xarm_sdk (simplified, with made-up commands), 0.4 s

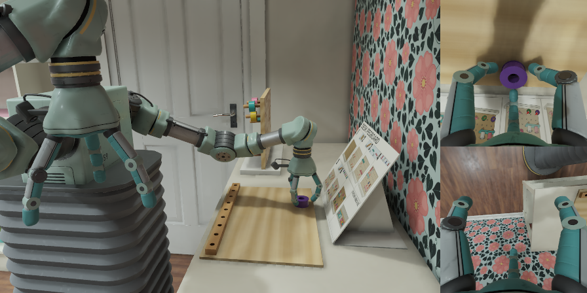R 304 -411 351, 0 0 -100, 57 82 0, 142, tips 0 -82 147, 71 41 147, -71 41 147. L 613 310 38, 0 0 -100, -54 84 0, 61, tips 0 37 147, 34 -19 147, -34 -19 147. Base. Camera 565 -808 530, -19 95 -26, 98 19 -5
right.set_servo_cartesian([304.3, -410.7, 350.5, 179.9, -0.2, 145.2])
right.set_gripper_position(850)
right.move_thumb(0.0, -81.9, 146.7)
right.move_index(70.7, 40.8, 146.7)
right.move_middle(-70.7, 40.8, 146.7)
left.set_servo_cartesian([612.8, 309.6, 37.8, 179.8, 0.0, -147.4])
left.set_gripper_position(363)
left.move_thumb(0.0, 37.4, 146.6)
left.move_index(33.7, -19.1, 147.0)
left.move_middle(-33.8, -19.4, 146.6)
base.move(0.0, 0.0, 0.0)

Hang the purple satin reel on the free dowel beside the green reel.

right.set_servo_cartesian([304.2, -410.6, 350.5, 179.9, -0.2, 145.2])
right.move_thumb(0.0, -81.8, 146.7)
right.move_index(70.7, 40.8, 146.8)
left.set_servo_cartesian([612.8, 309.7, 28.7, 179.8, 0.0, -147.5])
left.set_gripper_position(258)
left.move_thumb(0.0, 30.6, 146.4)
left.move_index(27.2, -16.1, 146.9)
left.move_middle(-28.0, -15.5, 146.4)
base.move(0.0, -0.1, 0.0)
